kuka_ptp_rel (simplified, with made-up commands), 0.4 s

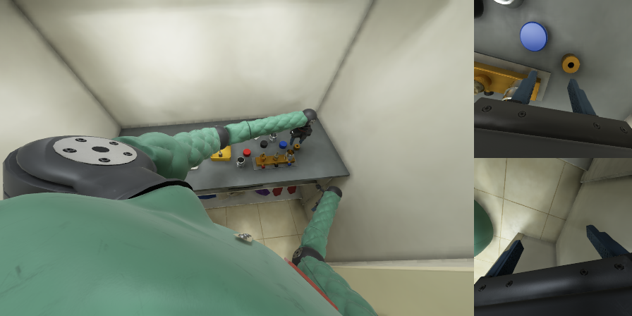R joints 17 -8 14 57 -12 -72 -80, 732 -233 577, 0 0 -100, 95 -30 0, 110. L joints 46 19 -56 71 46 -90 84, 875 93 892, 0 0 -100, 70 -72 0, 54. Torso joints 930. Base. Head 34 55. Camera 126 41 1677, 46 32 -83, 56 -83 -1

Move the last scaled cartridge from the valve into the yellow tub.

R: PTP_REL {A1 0.10, A2 0.04, A3 0.01, A4 -0.24, A5 0.00, A6 0.09, A7 0.03}
L: PTP_REL {A1 -4.29, A2 7.59, A3 1.25, A4 15.71, A5 1.68, A6 -4.56, A7 4.84}
